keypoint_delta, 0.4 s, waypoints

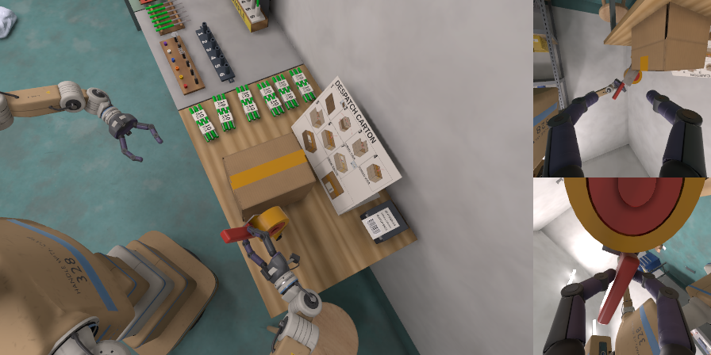R -15 843 148, -60 15 78, -37 82 -45, 17, tips 0 -15 145, 0 18 147. L -348 909 436, 75 19 -63, 64 0 77, 69, tips 0 43 146, 0 -42 147. Base. Camera 1133, 4 94 35, 100 -4 0

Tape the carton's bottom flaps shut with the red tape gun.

R511504503496514494508489507t500528485i500451462 L490502503501496495490497493i500499500 B500500500
